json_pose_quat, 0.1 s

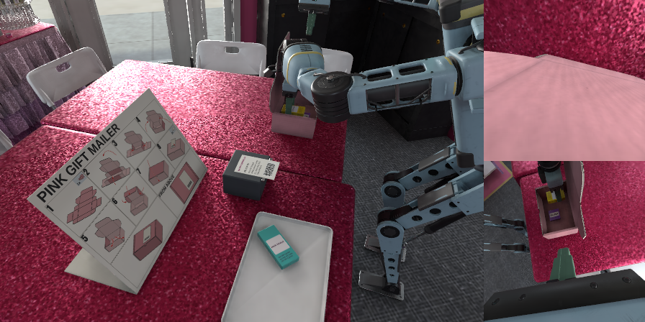R 563 -203 256, -5 49 -87, 99 11 0, 0. L 538 69 77, -1 -1 -100, 13 -99 0, 49. Base. Camera 299 1027 669, 31 -69 -66, -91 -41 -1
{"right": {"position": [0.563, -0.203, 0.256], "rotation": [0.190, -0.644, -0.721, -0.173], "gripper": 0.000}, "left": {"position": [0.538, 0.069, 0.077], "rotation": [0.003, 0.998, 0.063, -0.006], "gripper": 0.049}, "base": [0.000, 0.000, 0.000]}

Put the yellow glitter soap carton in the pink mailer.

{"left": {"position": [0.539, 0.069, 0.037], "rotation": [0.003, 0.998, 0.062, -0.005], "gripper": 0.043}}
